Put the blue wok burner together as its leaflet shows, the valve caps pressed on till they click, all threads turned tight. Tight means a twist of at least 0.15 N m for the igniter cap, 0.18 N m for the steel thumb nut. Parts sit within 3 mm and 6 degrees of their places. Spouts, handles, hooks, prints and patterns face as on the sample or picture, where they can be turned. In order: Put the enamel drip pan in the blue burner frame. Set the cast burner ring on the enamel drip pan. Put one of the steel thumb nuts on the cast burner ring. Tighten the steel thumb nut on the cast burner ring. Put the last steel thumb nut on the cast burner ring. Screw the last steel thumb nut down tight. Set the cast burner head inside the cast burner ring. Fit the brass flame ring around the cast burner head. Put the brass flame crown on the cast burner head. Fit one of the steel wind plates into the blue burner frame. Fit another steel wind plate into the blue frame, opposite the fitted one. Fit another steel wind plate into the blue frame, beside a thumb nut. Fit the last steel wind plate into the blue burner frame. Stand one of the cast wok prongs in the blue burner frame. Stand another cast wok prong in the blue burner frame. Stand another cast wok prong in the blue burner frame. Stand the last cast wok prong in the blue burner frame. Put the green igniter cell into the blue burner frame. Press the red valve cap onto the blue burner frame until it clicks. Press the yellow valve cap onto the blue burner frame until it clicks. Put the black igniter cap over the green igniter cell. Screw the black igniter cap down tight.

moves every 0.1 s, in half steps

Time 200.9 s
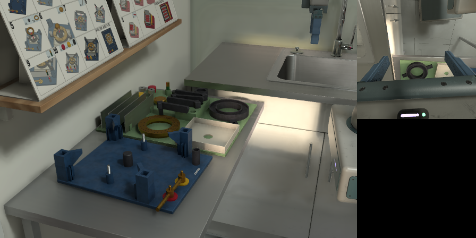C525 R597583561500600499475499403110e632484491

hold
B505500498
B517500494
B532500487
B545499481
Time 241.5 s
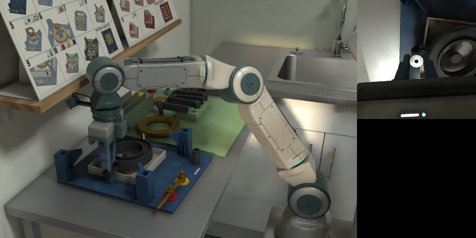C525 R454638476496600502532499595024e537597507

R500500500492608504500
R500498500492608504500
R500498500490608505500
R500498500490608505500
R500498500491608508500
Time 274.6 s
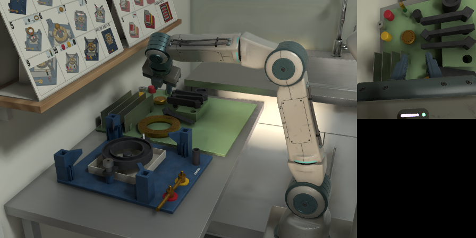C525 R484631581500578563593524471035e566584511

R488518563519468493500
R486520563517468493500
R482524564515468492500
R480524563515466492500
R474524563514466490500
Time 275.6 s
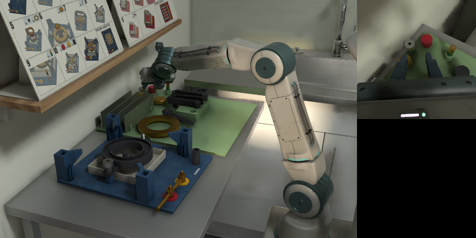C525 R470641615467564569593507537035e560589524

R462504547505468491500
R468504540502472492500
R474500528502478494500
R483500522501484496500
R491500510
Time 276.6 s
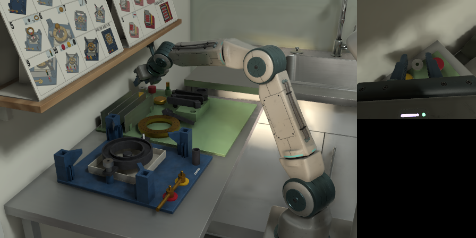C525 R461642625456565562581500558035e558593536

R500526500
R500524500
R500520500
R500514500
hold
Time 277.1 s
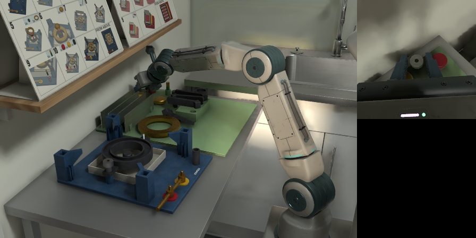C525 R461648625455565561581501558035e557594536

R500502500
hold
hold
R500500500500500500465
hold
hold
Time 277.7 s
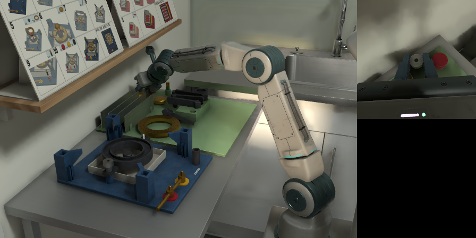C525 R461648625455565561581501558024e557594537

hold
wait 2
R500488500
R501478498502500501500
R505470491505502506500
R507468483507504513500
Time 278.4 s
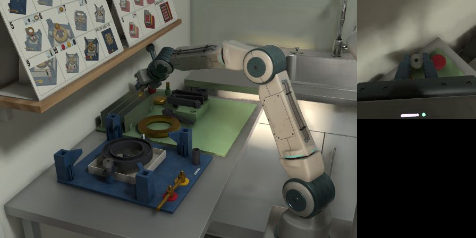C525 R462645624455564562582502558024e558593535

R510464474511508518500
R513464464514510521500
R514466454514510523500
R516472449512508523500
R513474439510508522500
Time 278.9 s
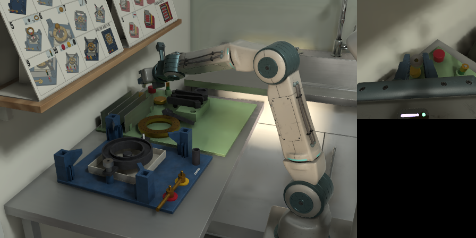C525 R465636614449547572585511552024e563586519

R512470422508512521500
R510466409505514516500
R506466403499514508500
R502474400496514501500
R502484396493512496500
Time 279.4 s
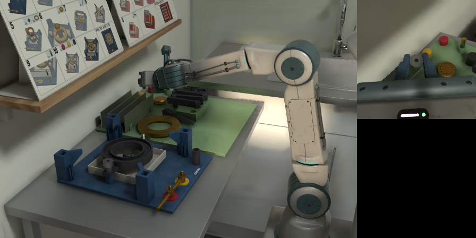C525 R468628590453539579588520543024e573583507

R502490394490512493500
R505496392488514490500
R503500392487514489500
R503502392487512488500
R505506390488512486500
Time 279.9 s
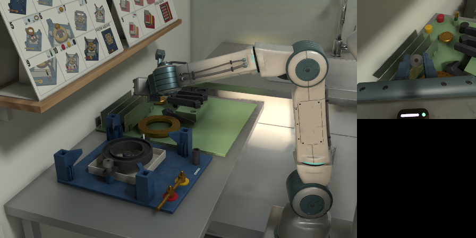C525 R469626562466550580594515531024e576582503

R503506390488514486500
R503508390488514486500
R505510390488514484500
R506512395488514484500
R505516405490514486500
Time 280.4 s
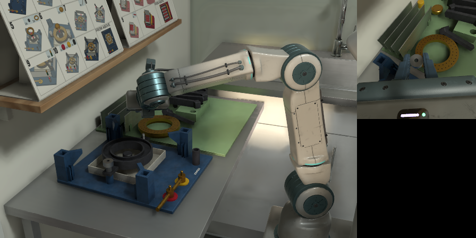C525 R471628533483560578598505518024e569583500

R504518422491512489500
R504518442494510492500
R501514463495506494500
R501506484
hold
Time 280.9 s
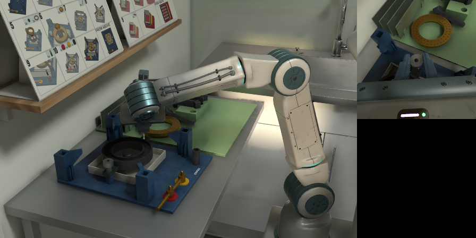C525 R472631520493564576599499510024e562585497

hold
hold
R500506500
R500512500
R498516499
R498514499
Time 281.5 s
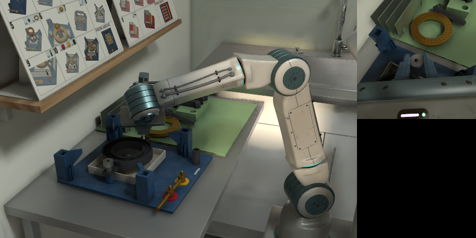C525 R472634520493565576599499510024e562585497

R500516500
R502518501
R500512500
R500504500
hold
hold
R500504500498500499515
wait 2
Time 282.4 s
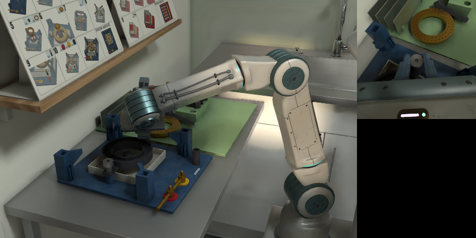C525 R472636520492565576599500510024e561585497

hold
hold
R500500500500500500500
R500500500492500499500
R500502500476500497500
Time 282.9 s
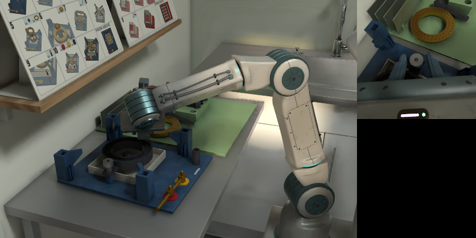C525 R472637519493567574599499510039e561585497

R500502500465500497500
R501504498461500496500
R501502496461500496500
R501502498461500496500
R501502498461500496500
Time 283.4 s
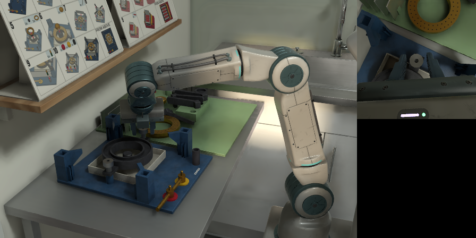C525 R472638519496588547599499510039e563585501

R499502497461500496500
R499502496461500496500
R501500496461500496500
R501500496461500498500
R501498496461500498500
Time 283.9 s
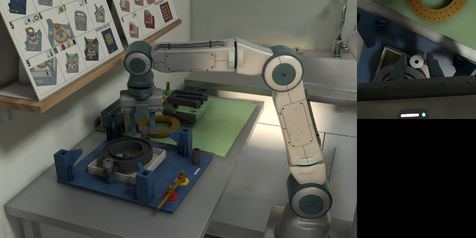C525 R472638518499599513599499510039e561585505

R501498496470478495500
R501500498487436496500
R501500498496406499500
R500500500500396500500
R499500502500418500500
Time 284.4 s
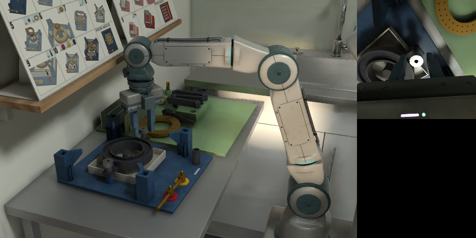C525 R472638517501600499576500565039e560586508

R500500500500458500500
hold
hold
hold
R500500500500500500461
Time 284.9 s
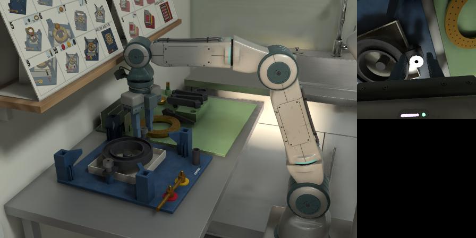C525 R472638517501600499563500578039e560586508

hold
hold
hold
R500500500500524500500
R500500500500568500500
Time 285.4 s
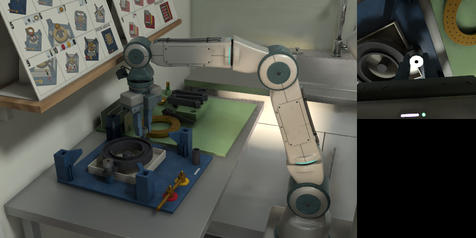C525 R472638517501600499573500569024e560586508

R500500500500598500500
R500500500500606500500
R500500500500608500500
R500500500500608500500
R500500500500608500500
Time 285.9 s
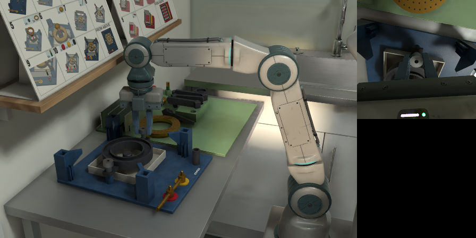C525 R472638517501600499597499477024e560586507

R500498500500608500500
R500498500500608500500
R500498500500608500500
R500498500500608500500
R500498500500608500500
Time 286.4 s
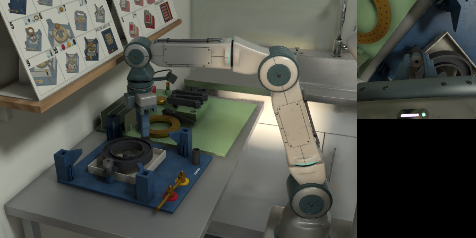C525 R472638517501600499532499405024e560586505

R500498500500608500500
R500498500500608500500e495502488
R500498500500608500500
R500498500500608500500
R500498500498608499500
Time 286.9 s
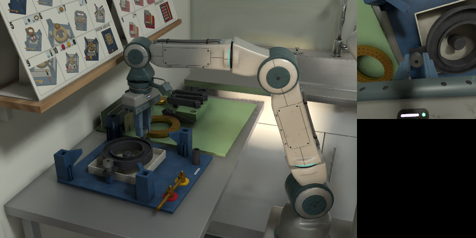C525 R472638517501600500437500422024e559586503

R500498500498608499500
R500498500500608500500
R500498500500608500500
R500498500500608500500
R500498500500608500500
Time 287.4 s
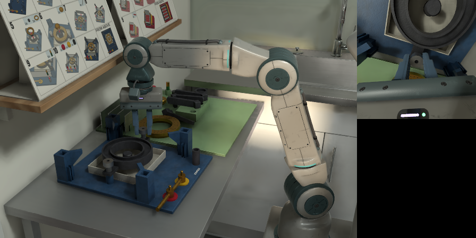C525 R472638517501600500401501511024e559586502

R500498500500608500500
R500498500500608500500
R500498500500608500500
R500498500500608500500
R500498500500608500500
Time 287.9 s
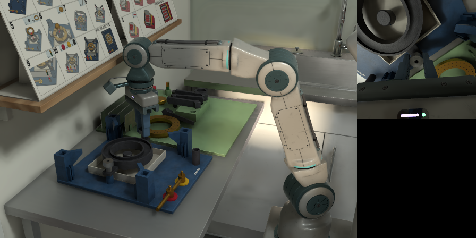C525 R472638517501600499457501590024e558586500

R500498500500608500500
R500498500500584500500
R500498500500542500500
hold
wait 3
R500496500
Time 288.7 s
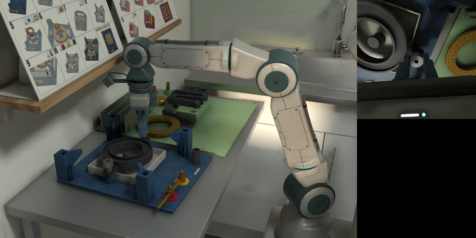C525 R472638517501600499504501600024e558586499

hold
hold
R500496500500500500515
hold
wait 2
R500500500500476500500
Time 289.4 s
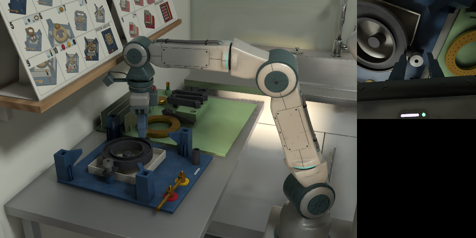C525 R472638517501600499504501600039e558586499

R500500500500434500500
R502500501500404500500
R502500501500394500500
R500500500500392500500
R499500502500392500500
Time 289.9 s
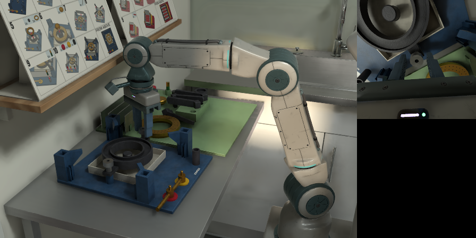C525 R472638517501600500429501571039e558586501

R499498502500392500500
R500498500500392500500
R501500498498392499500
R500500500498392499500
R499500502500392500500
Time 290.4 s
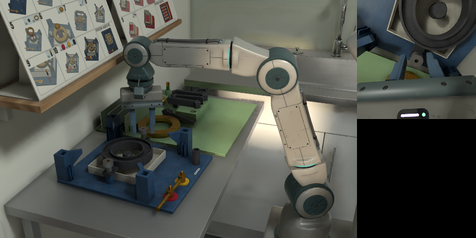C525 R472638517501600499402501478039e559586503

R500500500500392500500
R501500498500392500500
R500500500500392500500
R500500500500392500500
R500500500500392500500
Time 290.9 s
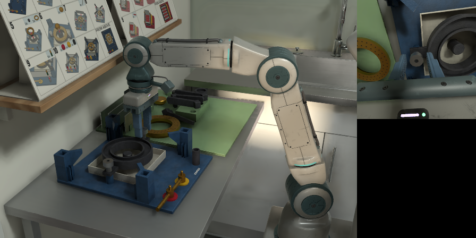C525 R472638517501600499466500406039e559586504

R500500500500392500500
R500500500500392500500
R499500502500394500500
R500500500500394500500
R500500500500392500500
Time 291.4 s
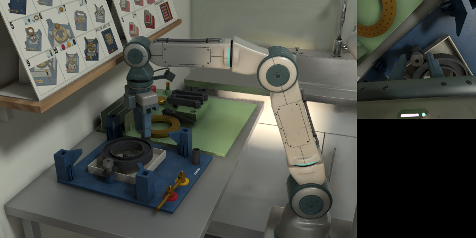C525 R472638517501600499553499415039e559586506

R500498500500392500500
R500498500500392500500
R502500501500392500500e501498498
R502502501500392500500
R501500498500392500500
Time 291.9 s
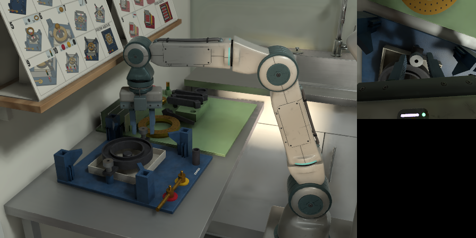C525 R472638517501600499600499509039e559586506

R499500502500392500500
R500500500500392500500
R500500500500392500500
R500498500498392499500
R500498500498416499500
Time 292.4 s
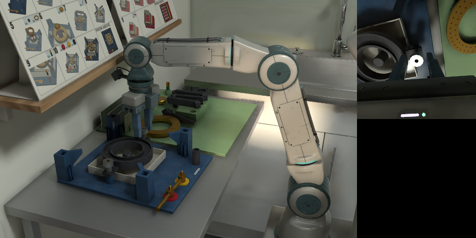C525 R472637517501600499545500589039e559586508

R500500500500460500500
hold
hold
R500500500499500502500
hold
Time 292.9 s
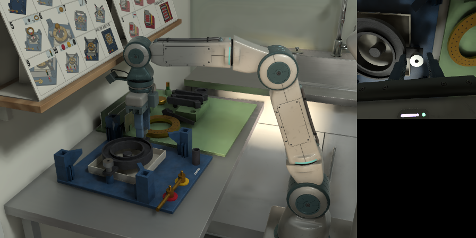C525 R472638517501600499529500596039e560586509

R500500500500500500500
hold
R500500500500500500461
hold
hold
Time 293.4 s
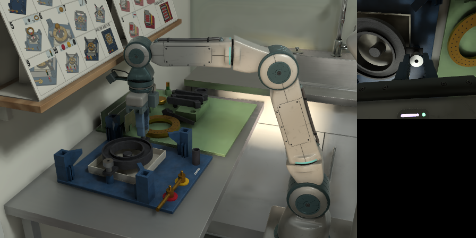C525 R472638517501600499529501596023e560586509

hold
R500500500500508500500
R500500500500544500500
R500498500500584500500
R500498500500604500500
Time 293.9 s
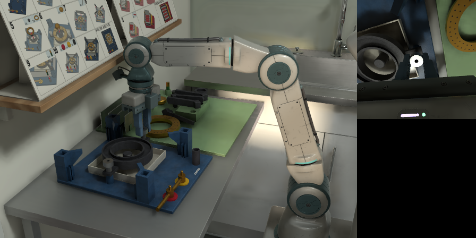C525 R472638517501600499557500582023e560586508

R500498500500608500500
R500498500500608500500
R500498500500608500500
R500498500500608500500
R500498500500608500500
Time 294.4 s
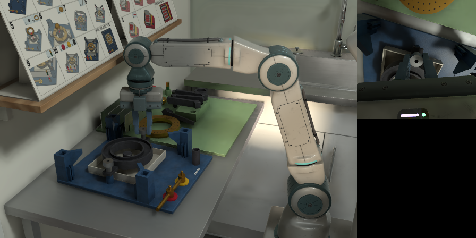C525 R472638517501600499599499485023e560586507

R500498500500608500500
R500498500500608500500
R500498500500608500500
R500498500500608500500
R500498500500608500500
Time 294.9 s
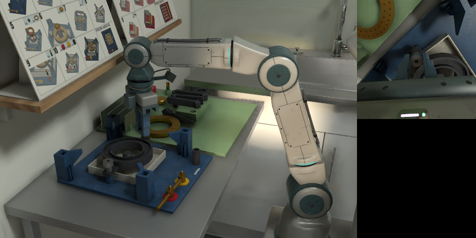C525 R472638517501600500541499409023e559586505

R500498500500608500500
R500498500500608500500
R500498500500608500500
R500498500500608500500
R500498500500608500500
